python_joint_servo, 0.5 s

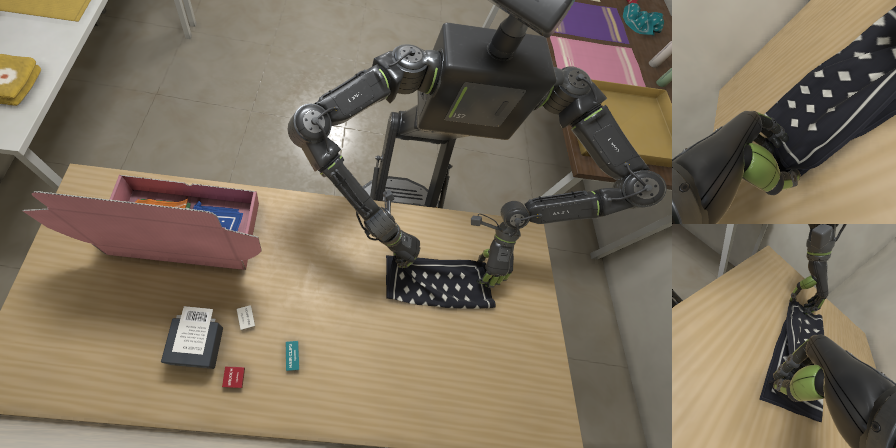R joints 88 51 -115 103 112 -36 -50, 423 -150 51, 0 -2 -100, 10 100 -2, 0, tips 14 39 125, 21 50 126, 4 48 126, -12 47 122, -28 49 109. L joints 81 37 -117 116 27 -67 101, 442 121 15, -1 0 -100, -100 2 1, 45, tips 16 -17 124, 21 -77 125, 4 -76 125, -12 -71 122, -27 -73 109. Torso joints 435. Base. Camera 841 -415 1082, -43 6 -90, -7 99 10
right.servo_j([1.537, 0.883, -2.008, 1.794, 1.954, -0.627, -0.875])
right.gripper.move(0.000)
right.move_thumb(0.014, 0.039, 0.125)
right.move_index(0.021, 0.050, 0.126)
right.move_middle(0.004, 0.048, 0.126)
right.move_ring(-0.012, 0.047, 0.122)
right.move_little(-0.028, 0.049, 0.109)
left.servo_j([1.408, 0.654, -2.036, 2.026, 0.472, -1.173, 1.771])
left.gripper.move(0.045)
left.move_thumb(0.016, -0.017, 0.124)
left.move_index(0.021, -0.077, 0.125)
left.move_middle(0.004, -0.076, 0.125)
left.move_ring(-0.012, -0.071, 0.122)
left.move_little(-0.027, -0.073, 0.109)
torso.move(0.435)
base.move(0.000, 0.000, 0.000)

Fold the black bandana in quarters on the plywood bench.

right.servo_j([1.492, 0.897, -1.987, 1.750, 1.980, -0.637, -0.949])
right.move_thumb(0.017, 0.059, 0.118)
right.move_index(0.020, 0.038, 0.121)
right.move_middle(0.004, 0.042, 0.123)
right.move_ring(-0.012, 0.047, 0.121)
right.move_little(-0.027, 0.050, 0.109)
left.servo_j([1.406, 0.653, -2.038, 2.023, 0.478, -1.170, 1.768])
left.gripper.move(0.044)
left.move_index(0.021, -0.076, 0.125)
left.move_middle(0.004, -0.075, 0.125)
